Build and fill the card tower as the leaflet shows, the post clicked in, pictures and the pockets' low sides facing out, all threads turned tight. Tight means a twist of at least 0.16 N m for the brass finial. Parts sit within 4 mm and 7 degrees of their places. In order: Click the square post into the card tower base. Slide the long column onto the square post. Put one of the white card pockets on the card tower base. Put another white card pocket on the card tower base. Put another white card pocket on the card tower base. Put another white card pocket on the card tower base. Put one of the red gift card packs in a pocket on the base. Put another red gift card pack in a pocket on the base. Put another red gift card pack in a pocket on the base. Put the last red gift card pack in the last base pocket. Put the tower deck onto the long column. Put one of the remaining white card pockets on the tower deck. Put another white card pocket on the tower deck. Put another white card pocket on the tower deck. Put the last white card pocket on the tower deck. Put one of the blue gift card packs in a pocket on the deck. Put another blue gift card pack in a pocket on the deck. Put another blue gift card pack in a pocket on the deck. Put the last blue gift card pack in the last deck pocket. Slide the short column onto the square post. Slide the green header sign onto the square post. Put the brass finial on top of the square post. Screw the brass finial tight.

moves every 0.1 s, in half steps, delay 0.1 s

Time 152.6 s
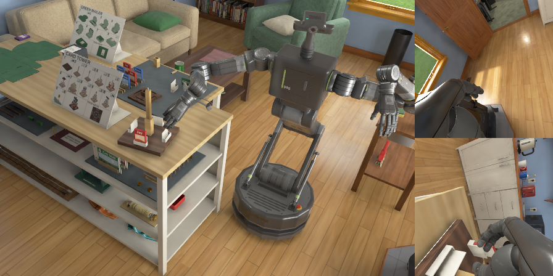C536 R474758623446581522468504405024t515527625i524567625m507567625r490540566l479539559e512734712 L700719584500600500501500600096t515512623i521394624m504394625r487393622l472396602e762715629

B473482508
B463475510
B455470512
R498504504 B450466514
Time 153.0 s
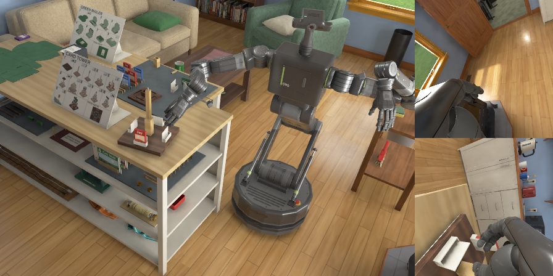C536 R476758631445581521470504405024t515527625i524567625m507567625r490540566l479539559e511733721 L701719596500600500499500600096t515512623i521394624m504394625r487393622l472396602e763715644

B446463516
B445463517
B446464516
B448465515
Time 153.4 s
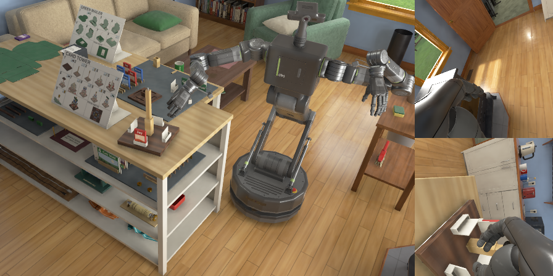C536 R477758650444581518474504403024t515527625i524567625m507567625r490540566l479539559e508734741 L704719626500600500495500600096t515512623i521394624m504394625r487393622l472396602e763715675

B454468513
B461473511
B469479509
B479487506
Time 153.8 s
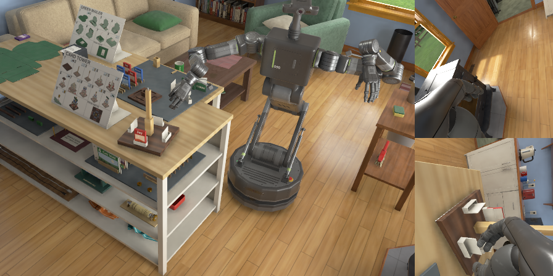C536 R477758668444581516478503403024t515527625i524567625m507567625r490540566l479539559e505734759 L705718652500600500491500600096t515512623i521394624m504394625r487393622l472396602e763715703

B490494503
B494496504
B490491510
B479483519
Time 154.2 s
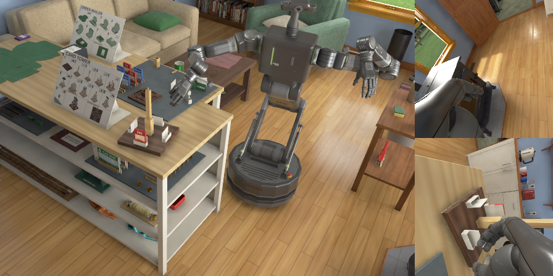C536 R478758672443581515479503402024t515527625i524567625m507567625r490540566l479539559e504734765 L706719660500600500490500599096t515512623i521394624m504394625r487393622l472396602e763715712

B469475527
R498498510 B461469533
B455463539
B451459543
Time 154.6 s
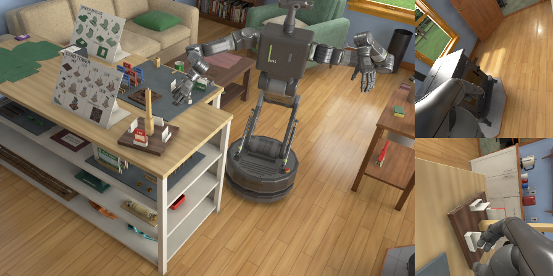C536 R481758675442581511486504401024t515527625i524567625m507567625r490540566l479539559e501734769 L710719679500600500483500598096t515512623i521394624m504394625r487393622l472396602e762715735

B449457546
B448456547
B449457546
B453461542
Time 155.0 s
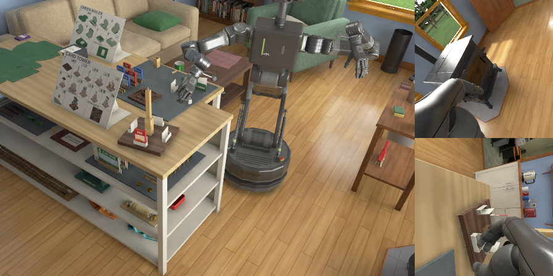C536 R487758682442581503499504400024t515527625i524567625m507567625r490540566l479539559e494734778 L713719715500600500470500595096t515512623i521394624m504394625r487393622l472396602e757715778

B458465538
B464470533
B472477525
B480484517
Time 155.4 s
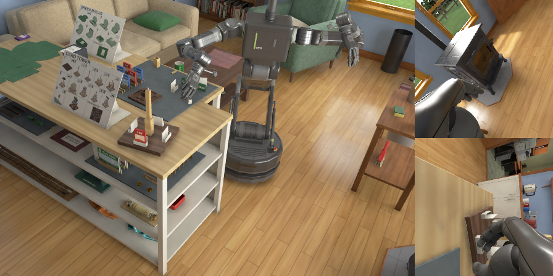C536 R490758688442581497510503401024t515527625i524567625m507567625r490540566l479539559e487734784 L711718747500600500460500591096t515512623i521394624m504394625r487393622l472396602e749715814

B490492508
hold
hold
hold
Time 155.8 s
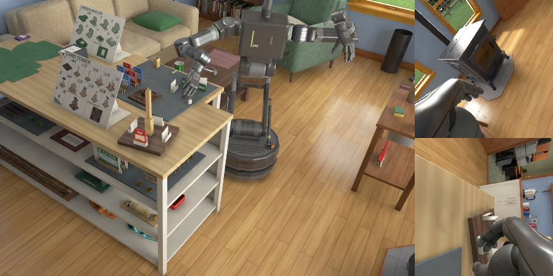C536 R491758690442581495514503401024t515527625i524567625m507567625r490540566l479539559e485734786 L710718756500600500457500590096t515512623i521394624m504394625r487393622l472396602e745715824

hold
hold
hold
hold
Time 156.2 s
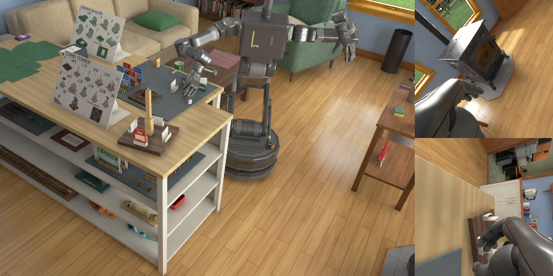C536 R491758690442581495514504401024t515527625i524567625m507567625r490540566l479539559e485734786 L710719755500600500457500590096t515512623i521394624m504394625r487393622l472396602e746715824

R485502509500504500500
R467502518500510500500
R443504533500518500500
R426504541498522499500
R411504549497526501500
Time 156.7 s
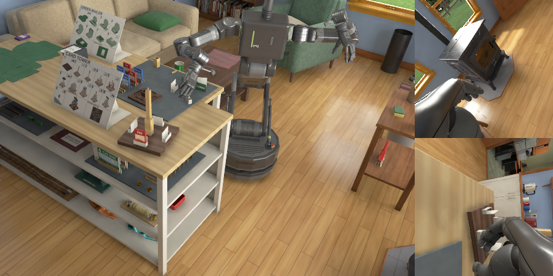C536 R485758693441581499507504400024t515527625i524567625m507567625r490540566l479539559e483733789 L710719755500600500457500590096t515512623i521394624m504394625r487393622l472396602e745715824

R402504554497528501500
R398504559500528500500
R398504559500526500500
R399504557499526502500
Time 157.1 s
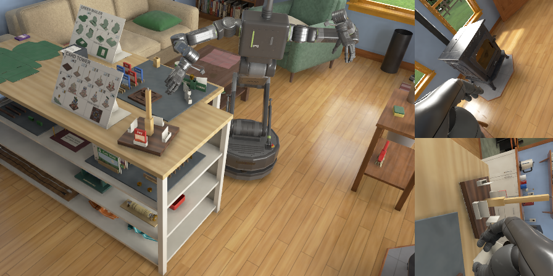C536 R467759704442581508489502401024t515527625i524567625m507567625r490540566l479539559e478731799 L710719755500600500457500590096t515512623i521394624m504394625r487393622l472396602e745715824

R401506558499524502500
R398504559500524500500
R398504559500522500500
R398504559500520500500
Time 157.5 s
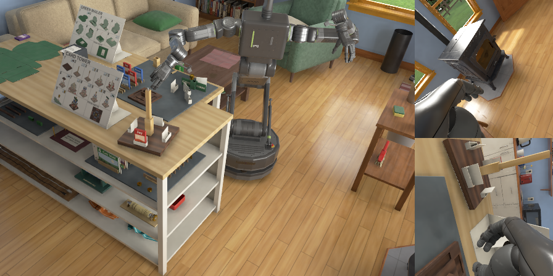C536 R447759716444581518472502404024t515527625i524567625m507567625r490540566l479539559e474728808 L710719755500600500457500590096t515512623i521394624m504394625r487393622l472396602e745715824

R398504559499520502500
R398504559497518501500
R401506558499518502500
R398504559499516502500
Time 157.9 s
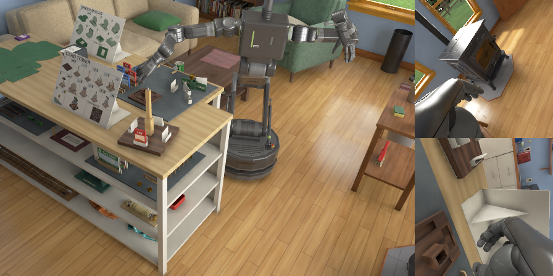C536 R426760728447581525459501409024t515527625i524567625m507567625r490540566l479539559e472725815 L710719756500600500457500590096t515512623i521394624m504394625r487393622l472396602e745715824

R398504559500514500500
R398504559500512500500e498488510
R401504558499512502500e498490504
R400502560499512502500e500494496
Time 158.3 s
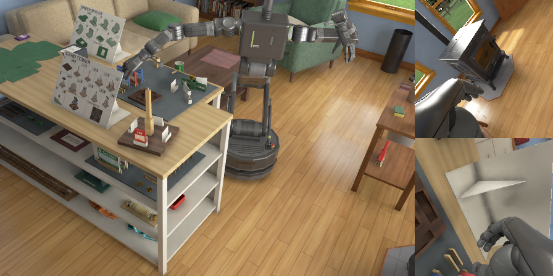C536 R406760740450581530450501413024t515527625i524567625m507567625r490540566l479539559e471722819 L710719756500600500457500590096t515512623i521394624m504394625r487393622l472396602e745715824

R401504558499510502500
R408502552499508502500
R420504545499506502500
R440502534500504500500
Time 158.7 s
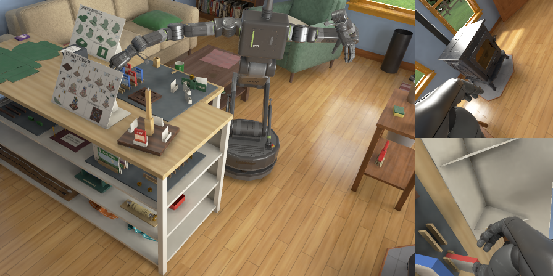C536 R387761751452581533444500417024t515527625i524567625m507567625r490540566l479539559e472722816 L710719756500600500457500590096t515512623i521394624m504394625r487393622l472396602e745715824

R460504521500502500500
R480502511
hold
hold
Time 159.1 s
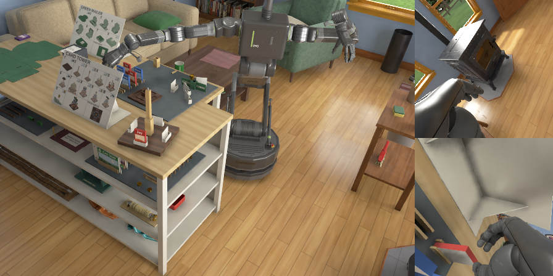C536 R377761757453581534442500418024t515527625i524567625m507567625r490540566l479539559e473723809 L710719756500600500457500590096t515512623i521394624m504394625r487393622l472396602e745715824

hold
R501502498
hold
R501506498
R501516498
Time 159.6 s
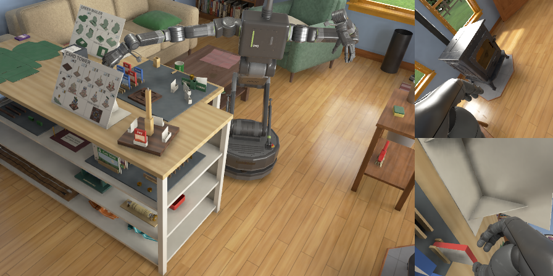C536 R377761757452581534442500418024t515527625i524567625m507567625r490540566l479539559e473723809 L710719756500600500457500590096t515512623i521394624m504394625r487393622l472396602e745715824

R500526500
R500534500
R502534501500502500500
R503530499
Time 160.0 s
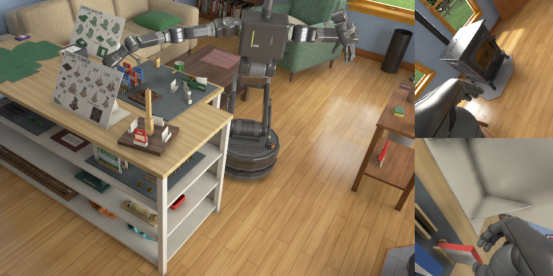C536 R377764757452581534442500418024t515527625i524567625m507567625r490540566l479539559e473724809 L710719756500600500457500590096t515512623i521394624m504394625r487393622l472396602e745715824

R500520500
R500510500
hold
hold
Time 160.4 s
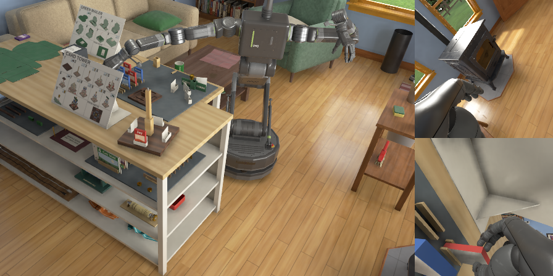C536 R377769757452581534442500419024t515527625i524567625m507567625r490540566l479539559e474726808 L710719756500600500457500590096t515512623i521394624m504394625r487393622l472396602e745715824

Rt500507500i500495500m500495500
hold
Rt500506500i500495500m500495500
Rt500506500i500495500m500495500
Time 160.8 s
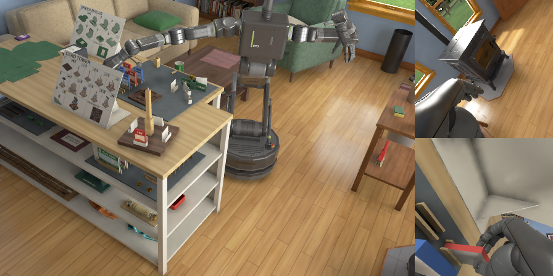C536 R377769757452581534442500419014t515533625i524562625m507562625r490540566l479539559e474726809 L710719756500600500457500590096t515512623i521394624m504394625r487393622l472396602e745715824

Rt500506500i500495500m500495500
Rt500502500i500495500m500494500
Rt501505498i499499499m500498499
Rt501510497i499498499m499497498r500500498l500500499
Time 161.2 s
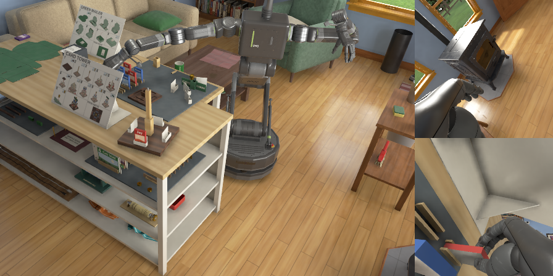C536 R377769757452581534442500419009t515534626i524558626m507558626r490540566l479539559e474726809 L710719756500600500457500590096t515512623i521394624m504394625r487393622l472396602e745715824

Rt502515495i499496498m499496497r500500497l500500497
Rr500500497
Rt501513496i499493498m500493497r500500497l501500497
Rr500500497
Rr500500497l501501498
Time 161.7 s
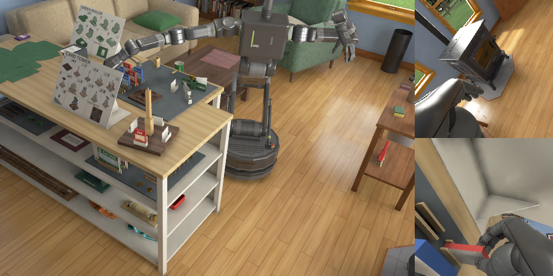C536 R377769757452581534442500419007t515537625i524559625m506559626r490540562l479539556e474726809 L710719756500600500457500590096t515512623i521394624m504394625r487393622l472396602e745715824

Ri499494498r500500497l500500498
hold
Rr500501497l500500498
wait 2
Rr499501499l500501499
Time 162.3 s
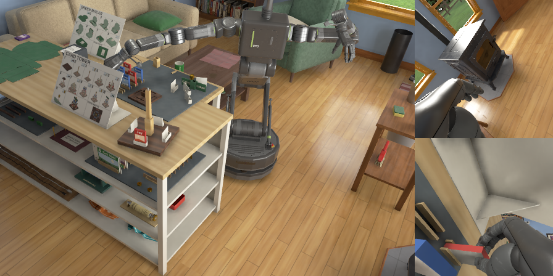C536 R377769757452581534442500419007t515536625i524559625m507559626r490541557l478541552e474726809 L710719756500600500457500590096t515512623i521394624m504394625r487393622l472396602e745715824

R501502498
hold
R503502499r500502499l500501499
hold
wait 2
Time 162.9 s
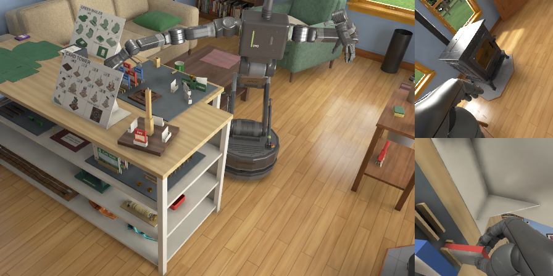C536 R377769757452581534442500419007t515536625i524559625m507559626r490543556l478542551e474726809 L710719756500600500457500590096t515512623i521394624m504394625r487393622l472396602e745715824

R500484500
R500464500
R500436500
R500416500
R501398498
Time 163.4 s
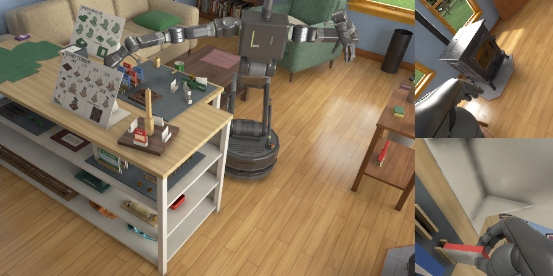C536 R377763757452581534442500419007t515536625i524559625m507559626r490543556l478542551e473724809 L710719756500600500457500590096t515512623i521394624m504394625r487393622l472396602e745715824

R503388499
R503384499
R504382502
R508384502
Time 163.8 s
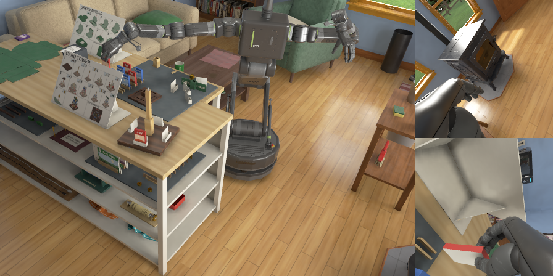C536 R377741757453581534442500419007t515536625i524559625m507559626r490543556l478542551e473716806 L710719756500600500457500590096t515512623i521394624m504394625r487393622l472396602e745715824

R514384502
R522384506
R531386510
R544392514
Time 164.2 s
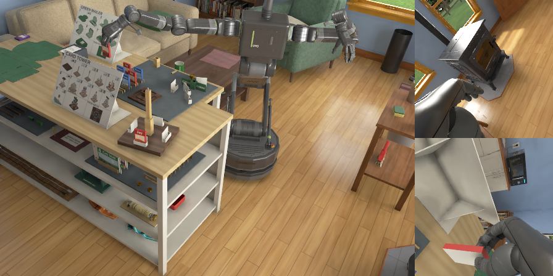C536 R380718757453581534442500419007t515536625i524559625m507559626r490543556l478542551e476704800 L710719755500600500457500590096t515512623i521394624m504394625r487393622l472396602e745715824

R556400517
R570412521e490500535
R581422526
R592436529
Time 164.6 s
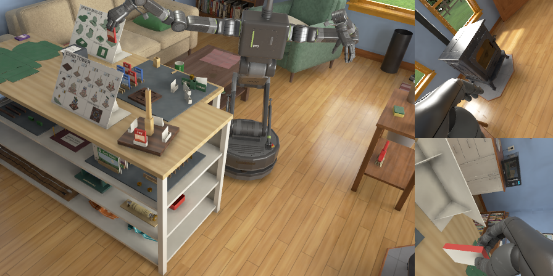C536 R390697761452581534442500419007t515536625i524559625m507559626r490543556l478542551e475701804 L710719755500600500457500590096t515512623i521394624m504394625r487393622l472396602e745715824

R600444531
R606462533
R606474533
R600484531
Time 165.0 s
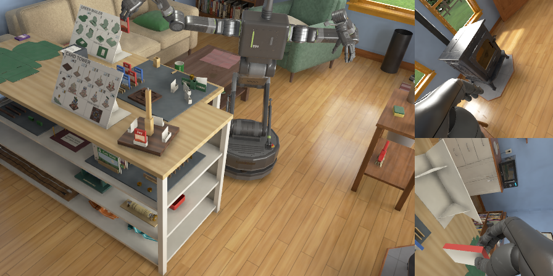C536 R406686766452581534442499419007t515536625i524559625m507559626r490543556l478542551e473704812 L710719756500600500457500590096t515512623i521394624m504394625r487393622l472396602e745715824

R590492528501500498500
R571498522e496504527
R549502514e499498526
R526502505e500494515
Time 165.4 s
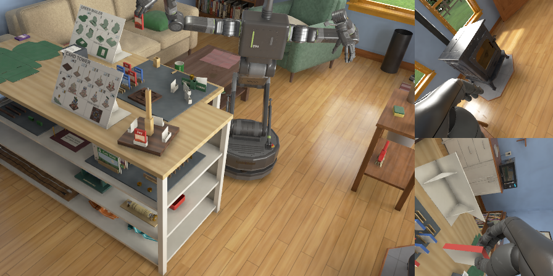C536 R425683773451581534442499419007t515536625i524559625m507559626r490543556l478542551e471706818 L710719756500600500457500590096t515512623i521394624m504394625r487393622l472396602e745715824

Re501494507
hold
hold
hold
